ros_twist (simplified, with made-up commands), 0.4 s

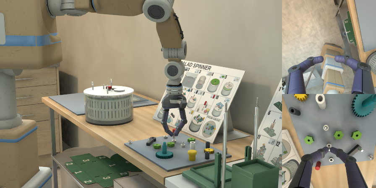R 112 -617 49, 0 0 -100, -47 88 0, 1, tips 0 -8 146, 0 10 146. L 481 176 252, -2 1 -100, 32 -95 -2, 26, tips 0 22 130, 0 -21 130. Base. Camera -1343 -745 500, 96 17 -21, 17 -99 -1

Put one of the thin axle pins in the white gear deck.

right_twist: {linear: {x: 0.002, y: 0.000, z: 0.029}, angular: {x: 0.00, y: 0.00, z: 0.00}}
right_gripper: {position: 0.000}
right_thumb: {thumb_x: 0.000, thumb_y: 0.000, thumb_z: 0.000}
right_index: {index_x: 0.000, index_y: -0.002, index_z: 0.000}
left_twist: {linear: {x: -0.001, y: 0.000, z: 0.000}, angular: {x: 0.00, y: 0.00, z: 0.00}}
left_gripper: {position: 0.027}
left_thumb: {thumb_x: 0.000, thumb_y: 0.000, thumb_z: 0.000}
left_index: {index_x: 0.000, index_y: 0.000, index_z: 0.000}
cmd_vel: {linear: {x: 0.000, y: 0.000}, angular: {z: 0.000}}
